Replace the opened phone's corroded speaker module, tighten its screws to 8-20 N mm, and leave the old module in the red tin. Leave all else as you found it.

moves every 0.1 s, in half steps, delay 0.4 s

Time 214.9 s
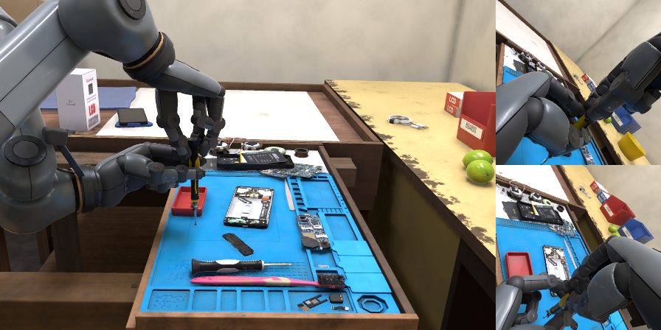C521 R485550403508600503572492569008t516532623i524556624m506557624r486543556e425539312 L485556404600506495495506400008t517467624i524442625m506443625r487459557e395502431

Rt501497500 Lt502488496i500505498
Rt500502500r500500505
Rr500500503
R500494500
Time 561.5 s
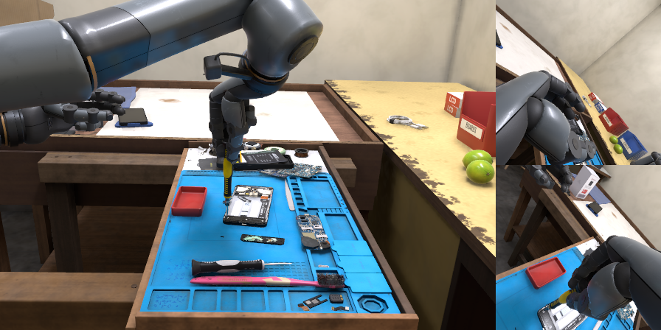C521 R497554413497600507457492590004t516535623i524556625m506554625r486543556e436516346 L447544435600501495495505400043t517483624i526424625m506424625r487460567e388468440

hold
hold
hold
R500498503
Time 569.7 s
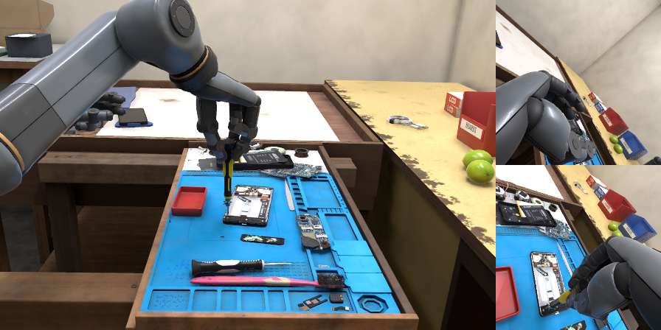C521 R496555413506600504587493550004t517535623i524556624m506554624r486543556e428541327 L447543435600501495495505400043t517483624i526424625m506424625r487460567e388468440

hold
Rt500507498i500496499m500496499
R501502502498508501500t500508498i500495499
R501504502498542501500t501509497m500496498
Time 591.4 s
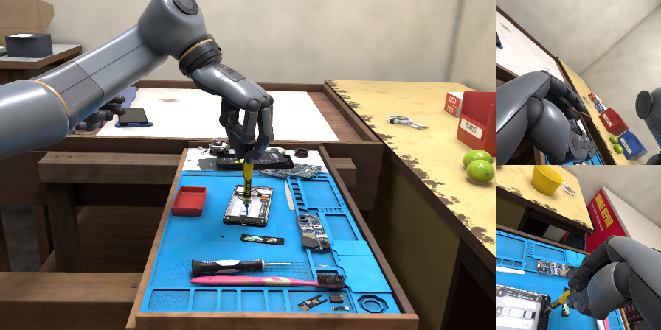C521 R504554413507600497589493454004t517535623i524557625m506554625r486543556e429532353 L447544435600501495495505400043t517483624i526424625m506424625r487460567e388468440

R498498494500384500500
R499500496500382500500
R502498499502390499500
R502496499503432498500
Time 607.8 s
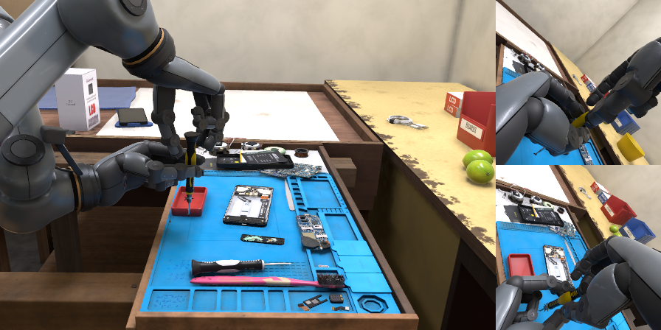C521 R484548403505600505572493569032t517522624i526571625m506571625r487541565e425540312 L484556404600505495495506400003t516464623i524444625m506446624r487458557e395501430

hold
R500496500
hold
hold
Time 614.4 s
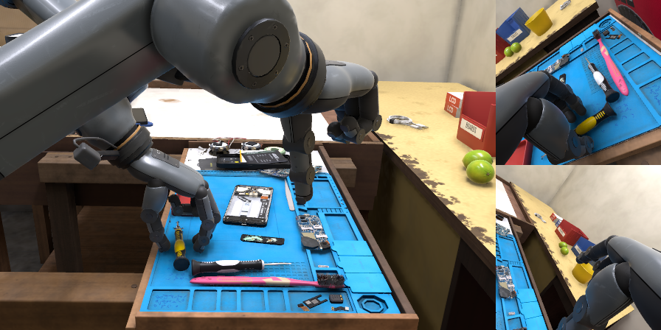C521 R526537361529590532559457568069t517488622i529604624m506543579r487540567e422536299 L482579392504600496402503483030t516477623i526430625m506430625r487460566e394489437

Rt500510502i499493501 L498460504
Rt500508501i499494500 L495454507502502499500
Rt500511500i499490498 L491452517502502496500
Ri499496500 L483454534502500493500
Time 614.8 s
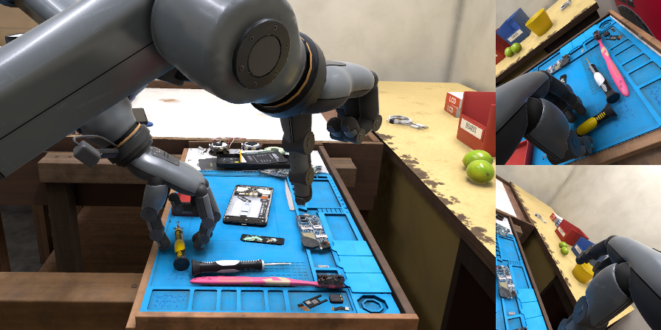C521 R526537361529590532560457568066t517490623i529600625m506544575r487540567e422536299 L482577392504600497402503483030t516477623i526430625m506430625r487460566e394488438

Ri499494497 L471452551504500489500
Rt500503496i500494494 L464448564506500488500
R495506509498498501500t500507490 L460446575507500487500
R490520523493494501500t500505493i500496493 L458448579506500485500
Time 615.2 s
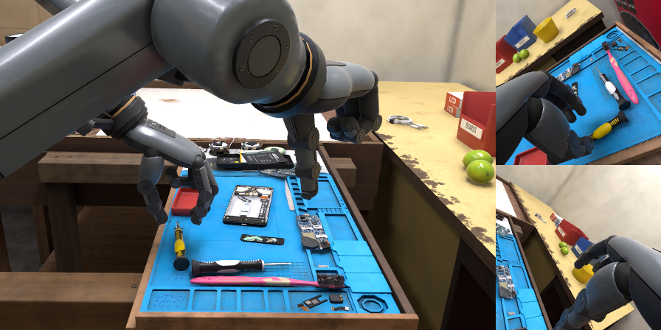C521 R526537361529590532560457568048t517503625i528591624m506544575r487540567e422536299 L480567396507600498402507483030t516477623i526430625m506430625r487460566e391478442

R487534538488492502500t500507487i500496493 L459458586506500485500e447434537
R483544552486490501500t500503493i500495493 L459468593506500485500
R480554562483486501500t500508493i499495494 L460476595504500486500
R478560569481484502500t500505497i499495496 L460482595503500485500
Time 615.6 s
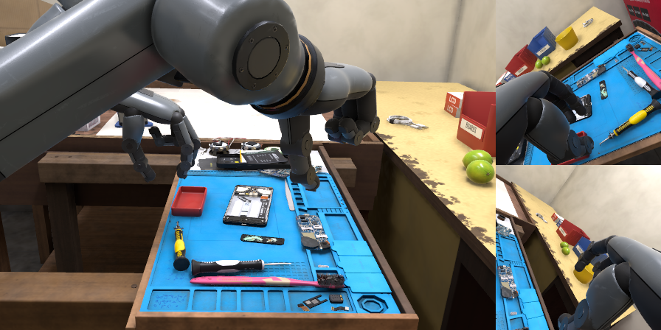C521 R525539363528591531558458570038t517509617i527584618m506544575r487540567e422536300 L472555411518598502403518484030t516477623i526430625m506430625r487460566e382462451

R476564570481484505500i500496498 L462484597503500485500
R478568569480484511500t500505499i499496499 L460484598503500485500
R478570566480484513500t500505500i499495500 L460482595503500485500
R480570565481484518500t500504500i499495500 L464484590503500485500e424526588
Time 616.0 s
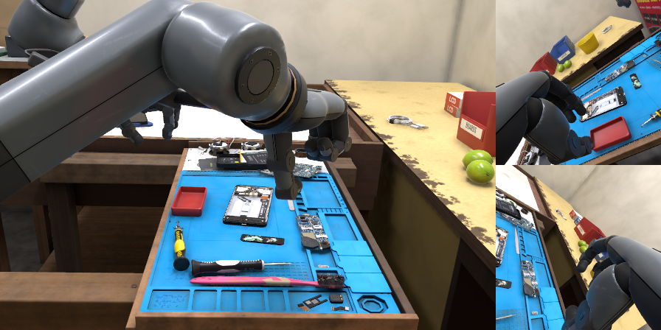C521 R521550375524595522552468580028t517517609i527577610m506544575r487540567e423538305 L464549431530595504406530485030t516477623i526430625m506430625r487460566e371453462

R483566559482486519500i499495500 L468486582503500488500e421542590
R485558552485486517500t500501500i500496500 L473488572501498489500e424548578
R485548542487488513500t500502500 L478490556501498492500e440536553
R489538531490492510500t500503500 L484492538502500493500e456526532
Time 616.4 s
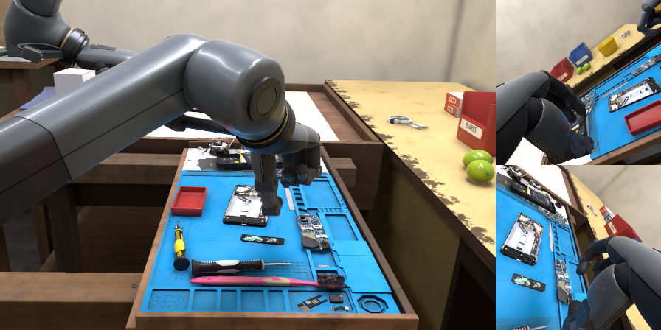C521 R515566389512599510543485589020t517522608i526571609m506544575r487540567e428538316 L456545451541591506410541486030t516477623i526430625m506430625r487460566e356455480

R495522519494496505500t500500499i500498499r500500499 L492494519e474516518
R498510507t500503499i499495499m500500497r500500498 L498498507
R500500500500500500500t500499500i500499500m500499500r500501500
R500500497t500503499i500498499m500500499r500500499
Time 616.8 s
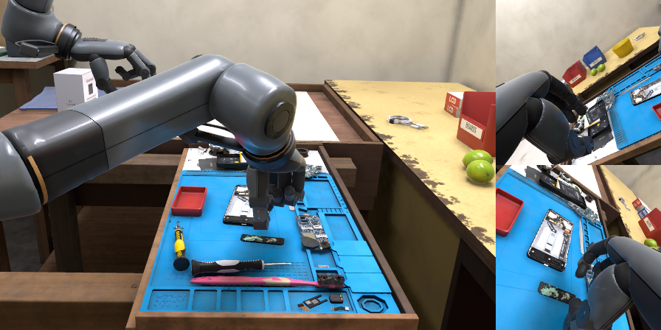C521 R512576399501600501537499593016t517524608i526568609m506544575r487540567e431535328 L451543464547588507413547486030t516477623i526430625m506430625r487460566e342463492

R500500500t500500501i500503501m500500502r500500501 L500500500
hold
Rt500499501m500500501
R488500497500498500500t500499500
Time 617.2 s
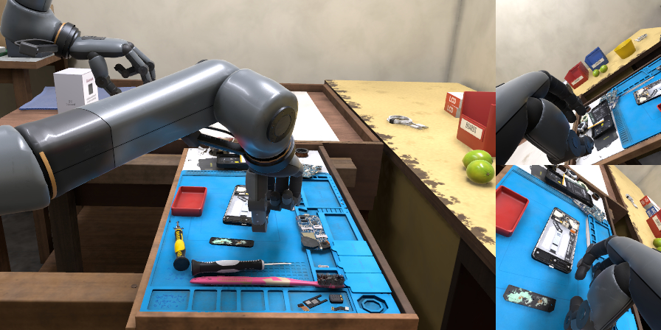C521 R512578399500600500536500593013t517525607i526565608m506544574r487540566e431535329 L451543465547588508413548486030t516477623i526430625m506430625r487460566e341464493

R469500494
R454502490500496500500
R446504489500496500500
R449508487500496500500
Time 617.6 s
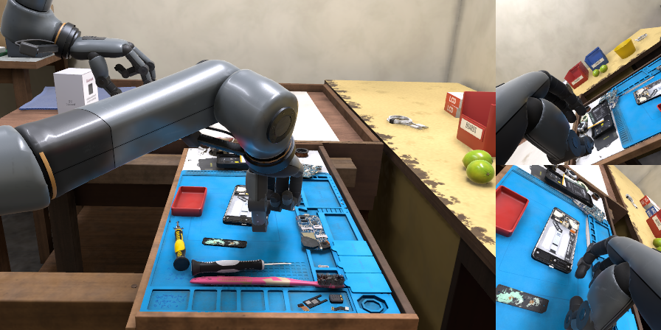C521 R511578399500600500535500594014t517525608i526567609m506544575r487540567e431536328 L451543465547588508413548486030t516477623i526430625m506430625r487460566e341464493

R457510488
R474508493
hold
hold
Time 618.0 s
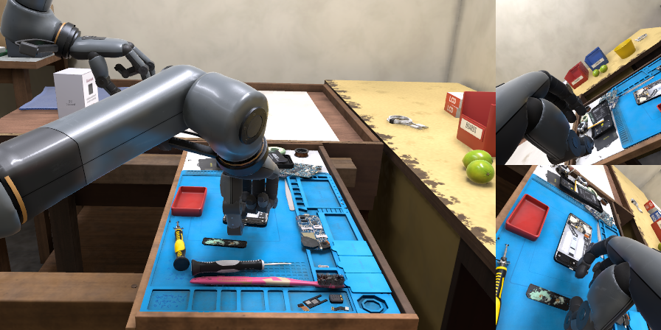C521 R500579397501600500533500594014t517525608i526567609m506544575r487540567e426541319 L451543465547588508413548486030t516477623i526430625m506430625r487460566e341464493

hold
hold
R500512500
R503526500500498500500
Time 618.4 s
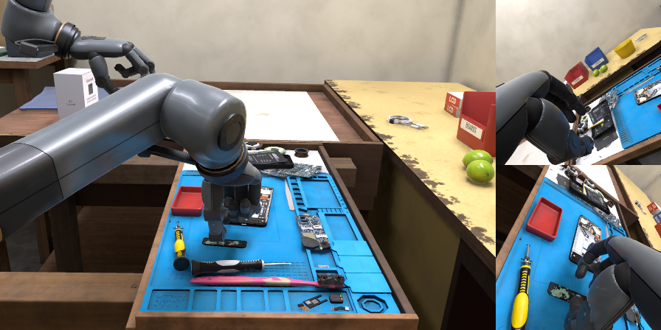C521 R497580396500600500533500595014t517525608i526567609m506544575r487540567e424543316 L451543465547588508413548486030t516477623i526430625m506430625r487460566e341464493

R503530500
R501524502
R500514500
hold
hold
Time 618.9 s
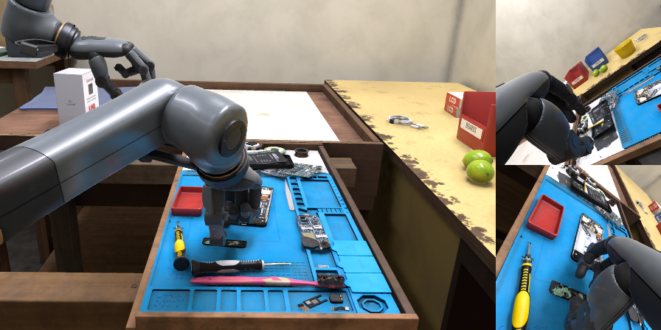C521 R497583396500600500532500595014t517525608i526567609m506544575r487540567e424544317 L451543465547588508413548486030t516477623i526430625m506430625r487460566e341464493

hold
R499500498
R499498498t500503500i500497500
Rt500505500i500495500
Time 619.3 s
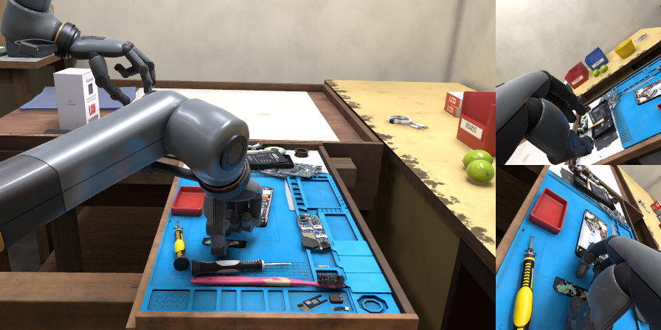C521 R497585397500600500532500595014t517525607i526567609m506544575r487540567e424544317 L450543465547588508413548486030t516477623i526430625m506430625r487460566e341464493

hold
Ri500495500
Rt500502500i500495500
Ri500495500
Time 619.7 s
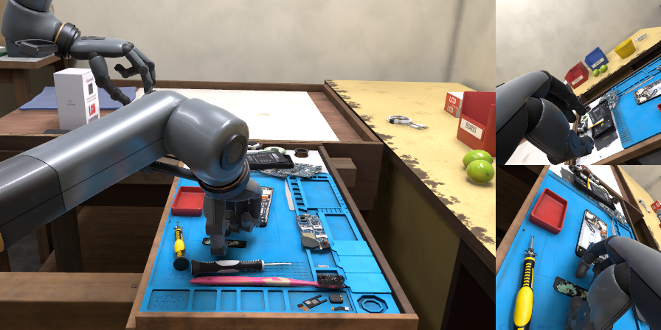C521 R497585396500600500532500595012t517526608i526566609m506544575r487540567e424545317 L451543465547588508413548486030t516477623i526430625m506430625r487460566e341464493

Rt500502500i500495500
Rt500503500i500495500
Rt500501499i500498499
Rt501504497i500495496m500500497r500500498
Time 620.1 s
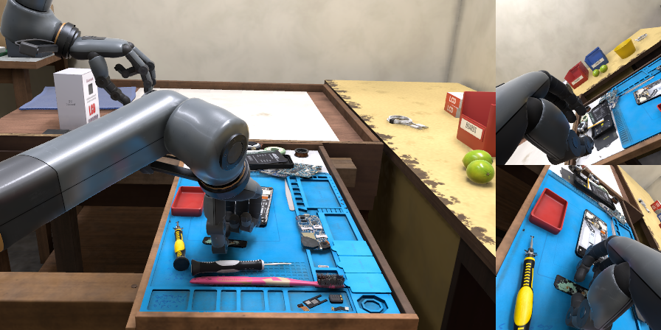C521 R497585396500600500532500595005t517530608i525560609m506544575r487540567e424544317 L451543465547588508413548486030t516477623i526430625m506430625r487460566e341464493

Rt501508495i499492494r500500497
Rm500500497
Rt501511496i499491495m500500497r500500497
Rm500500497r500500497
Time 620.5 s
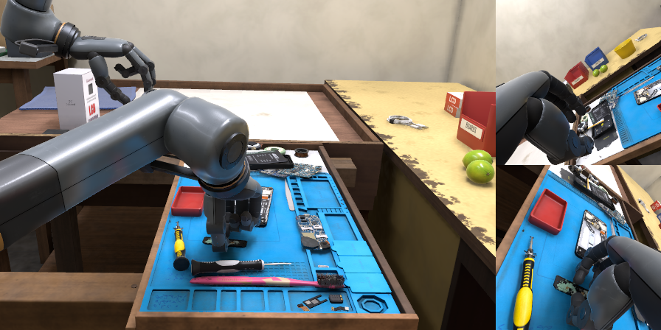C521 R497585396500600500532500595004t517530608i525558610m506544575r487540567e424544317 L451543465547588508413548486030t516477623i526430625m506430625r487460566e341464493

Rm500500497
Rm500500497r500500497
hold
R500498500m500500497r500501497 L497500502
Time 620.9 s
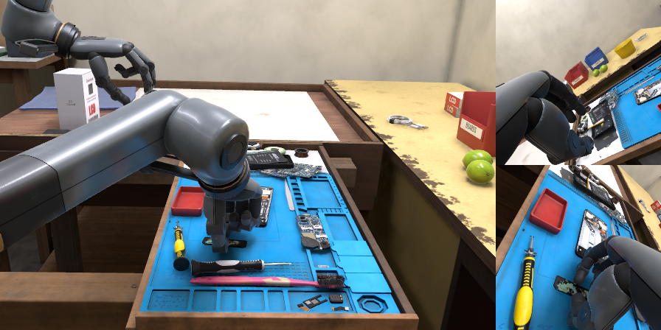C521 R497585396500600500532500595004t517530608i525557609m506544571r487540563e424544317 L451543465547588508413548486030t516477623i526430625m506430625r487460566e341464493

R500492500 L483494508500498497500
R500486500m500500497r500501498 L467486516501496492500
R500474500 L452480523503494488500
R497466502502504499500 L441478529503494488500e416530526
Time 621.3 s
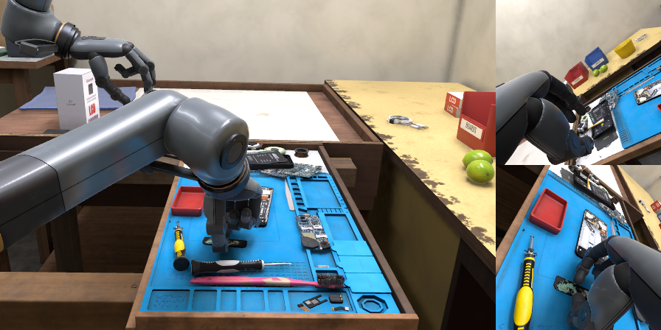C521 R497585396500600500532500595004t517530608i525558609m506544567r487540560e424544317 L451543465547588508413548486030t516477623i526430625m506430625r487460566e341464493

R491464515503520498500m500501499r500501499 L435476534502494486500
R484468525508536497500 L435476534502492486500e394546518
R481476531511544494500 L446478525503494488500e409554511
R481486531511546494500 L458484521503496490500e426544503
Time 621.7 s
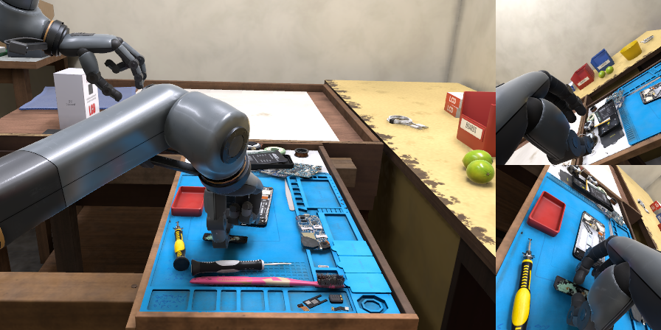C521 R498581396500600500532500595004t517530608i525558609m506544564r487541557e424543316 L443540469552585510417553484030t516477623i526430625m506430625r487460566e327468498

R479492532511548494500 L468488518501496492500e442530498
R477492536511552494500 L476490514501496494500e458520495
R475492540509558495500 L482494512e468508495
R475496543507562499500
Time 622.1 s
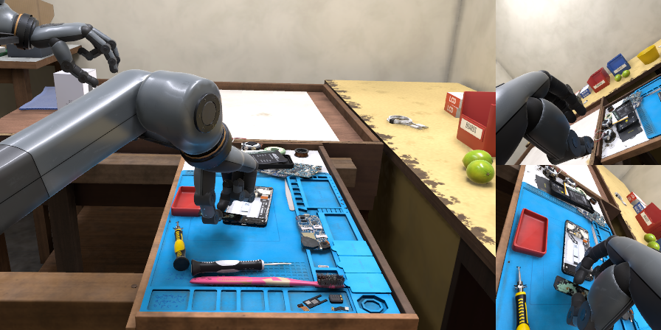C521 R494575402504600505556494583005t517530608i525558609m506545564r486542557e420548315 L430535475560579514423561481030t516477623i526430625m506430625r487460566e307478500

R476500544504562502500
R479506545499560506500 L502500499502500499500
R479510545497560510500
R479512545496560514500
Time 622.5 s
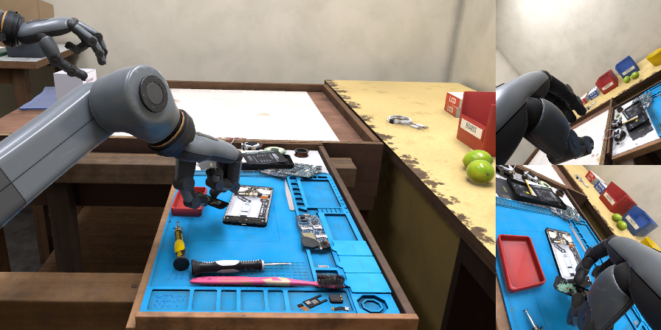C521 R490573410510599509583486554005t517530608i525558609m506545563r486542557e415556324 L425533478562577516426564480030t516477623i526430625m506430625r487460566e301480499

R479512542494558515500e507476589
R481512541496554514500e517462573
R485510530497542510500e517464553
R493504513498522504500e510478528
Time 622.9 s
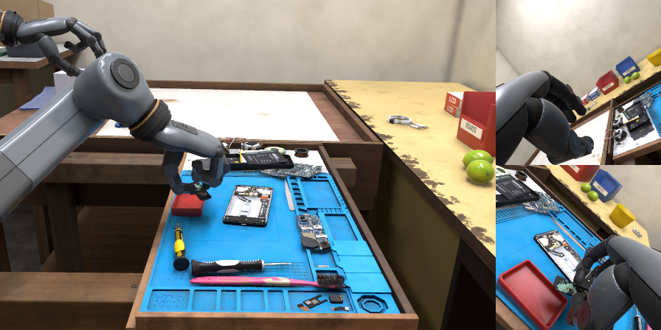C521 R485575419508600505599492512005t517530608i525558609m506545563r486542557e414557342 L425533478562577517426564481030t516477623i526430625m506430625r487460566e301480499

R497500502
hold
hold
hold
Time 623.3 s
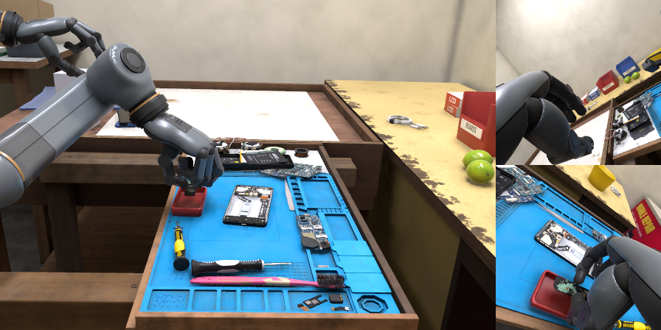C521 R481577426500600500597500477005t517530608i525558609m506545563r486542557e416551354 L425533478562577517426564481030t516477623i526430625m506430625r487460566e301480499

hold
R500500500
R500506500
R501518502e510494490
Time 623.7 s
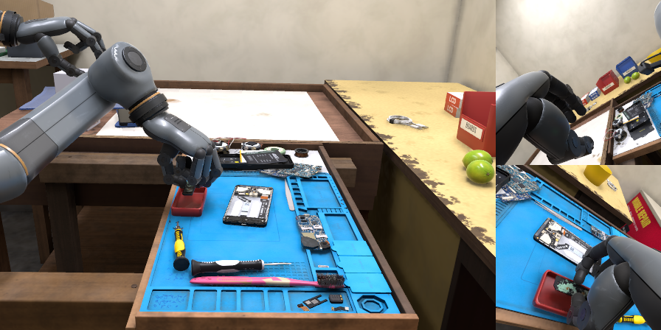C521 R481577426500600500597500476005t517530608i525558609m506545563r486542557e416550354 L425533478562577517426564481030t516477623i526430625m506430625r487460566e301480499

R501526502e513494487
R502524499
R499518498
hold
Rt502511495i499491496
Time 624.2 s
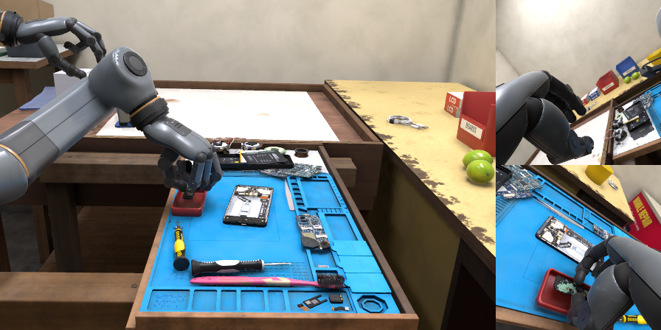C521 R481580427501600500597499476005t517530608i525558609m506545563r486542557e418550352 L425533478562577517426564481030t516477623i526430625m506430625r487460566e301480499

R500506500
hold
R500504500
R500500500
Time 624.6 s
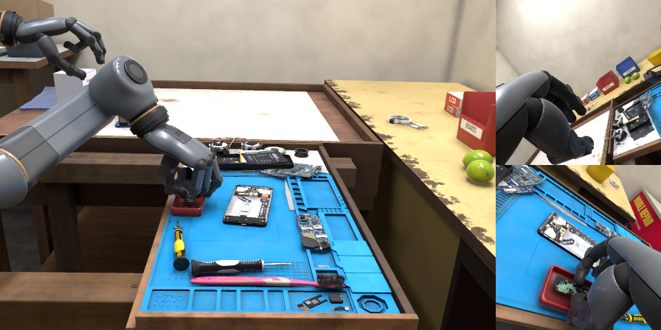C521 R481582427501600500597499476005t517530608i525557609m506545563r486542557e417550352 L425533478562576517426564481030t516477623i526430625m506430625r487460566e301480499

R500498500t501506498i499495498
Rt500499500i500500499
Ri500501500
Rt500498500i500502500
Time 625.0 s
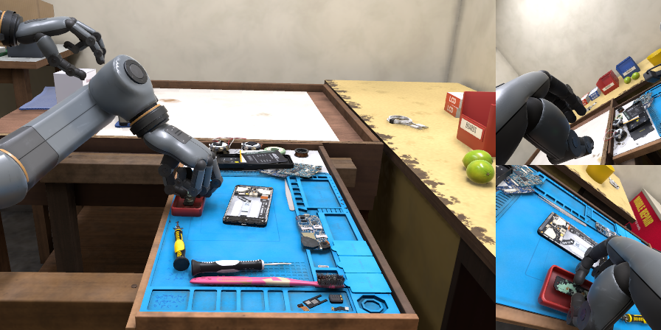C521 R481582427501600500597499476005t517530608i525557609m506545563r486542557e418550352 L425533478562577517426564481030t516477623i526430625m506430625r487460566e301480499

Rt500497500i500504500m500500501
Rt500498500i500506500m500499505r500499504
hold
hold
